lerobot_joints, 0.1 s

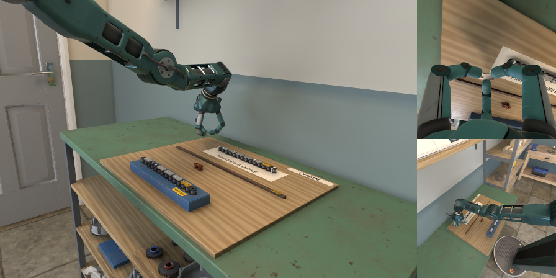R joints -9 54 37 39 -81 103, 642 157 64, 0 0 -100, -12 -99 0, 19, tips 0 -18 136, 16 9 136, -16 9 136. Torso joints 679. Base. Camera -4 -648 368, 60 74 -30, 78 -62 3
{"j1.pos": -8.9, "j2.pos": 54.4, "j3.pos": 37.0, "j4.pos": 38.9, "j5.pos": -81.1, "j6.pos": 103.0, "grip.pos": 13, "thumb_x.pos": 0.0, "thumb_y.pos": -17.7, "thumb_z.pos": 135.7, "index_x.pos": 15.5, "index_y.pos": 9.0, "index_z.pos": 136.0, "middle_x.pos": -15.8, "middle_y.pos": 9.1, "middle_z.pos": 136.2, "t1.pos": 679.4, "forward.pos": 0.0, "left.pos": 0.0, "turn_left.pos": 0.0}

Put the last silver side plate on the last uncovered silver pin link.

{"j1.pos": -8.9, "j2.pos": 54.8, "j3.pos": 34.5, "j4.pos": 39.1, "j5.pos": -79.5, "j6.pos": 101.7, "grip.pos": 3, "thumb_x.pos": 0.0, "thumb_y.pos": -16.1, "thumb_z.pos": 134.7, "index_x.pos": 11.5, "index_y.pos": 6.9, "index_z.pos": 133.7, "middle_x.pos": -11.6, "middle_y.pos": 7.0, "middle_z.pos": 133.7, "t1.pos": 690.3, "forward.pos": -0.1, "left.pos": 0.0, "turn_left.pos": 0.0}
